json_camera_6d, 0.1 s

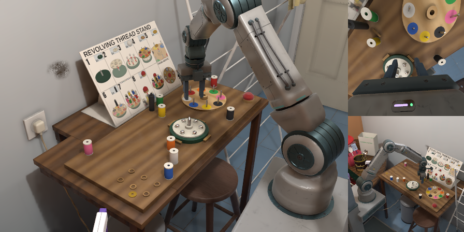R 72 -77 1369, 1 84 54, 96 -16 24, 46. Camera 1580, 0 -84 -54
{"arm": {"position": [0.072, -0.077, 1.369], "rotation": [-0.293, -0.512, 0.808, 0.956, -0.162, 0.244], "gripper": 0.046}}

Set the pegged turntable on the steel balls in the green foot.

{"arm": {"position": [0.090, -0.095, 1.416], "rotation": [-0.367, -0.498, 0.786, 0.930, -0.202, 0.307], "gripper": 0.046}}
